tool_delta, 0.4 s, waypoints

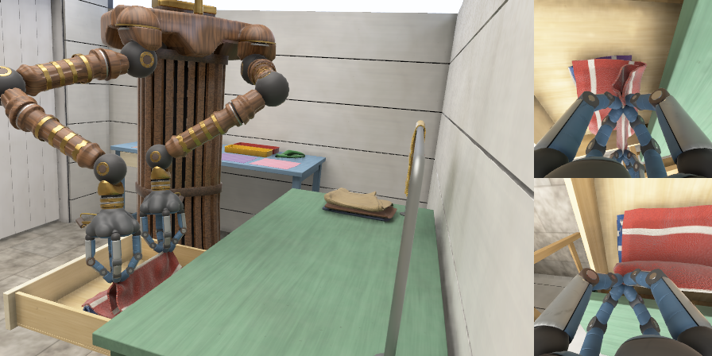R -360 521 1019, 12 97 -22, 91 -2 41, 8, tips 0 -13 175, 14 0 176, -2 14 175, -9 1 174. L -284 522 1231, 12 96 -23, 91 -2 42, 11, tips 0 18 176, 13 -2 174, 1 -13 175, -11 2 174. Base. Camera 1343, 2 22 98, 100 -7 0

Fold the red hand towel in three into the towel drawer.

R516487514495495501493t500503498i492501496m502493496r505500497 L516488513495495501489t500495497i495503498m499508495r506498497
